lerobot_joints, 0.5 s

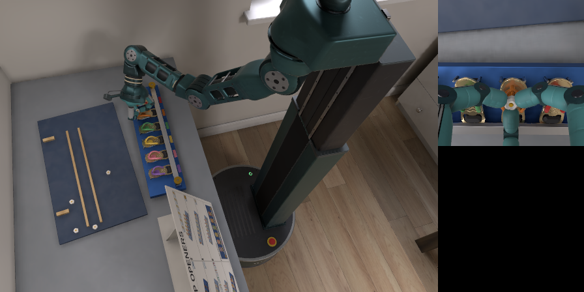R joints 45 35 63 40 -109 81, 454 -282 61, 0 1 -100, -44 -90 -1, 11, tips 0 -14 136, 12 7 135, -12 7 135. Torso joints 714. Base. Camera 419 488 1135, -19 -46 -87, -97 24 9
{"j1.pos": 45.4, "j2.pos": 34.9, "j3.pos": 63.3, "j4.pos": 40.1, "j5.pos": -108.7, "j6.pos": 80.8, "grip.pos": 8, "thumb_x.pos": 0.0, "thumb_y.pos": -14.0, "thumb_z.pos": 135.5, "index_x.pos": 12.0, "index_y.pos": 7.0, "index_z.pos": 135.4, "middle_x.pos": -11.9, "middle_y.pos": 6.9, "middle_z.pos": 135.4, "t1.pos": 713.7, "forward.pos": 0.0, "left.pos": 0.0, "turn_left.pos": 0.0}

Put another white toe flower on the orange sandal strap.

{"j1.pos": 45.5, "j2.pos": 35.0, "j3.pos": 60.4, "j4.pos": 39.5, "j5.pos": -106.3, "j6.pos": 79.2, "grip.pos": 0, "thumb_x.pos": 0.0, "thumb_y.pos": -12.7, "thumb_z.pos": 134.5, "index_x.pos": 8.8, "index_y.pos": 5.4, "index_z.pos": 133.6, "middle_x.pos": -8.8, "middle_y.pos": 5.4, "middle_z.pos": 133.6, "t1.pos": 713.7, "forward.pos": 0.0, "left.pos": 0.0, "turn_left.pos": 0.0}
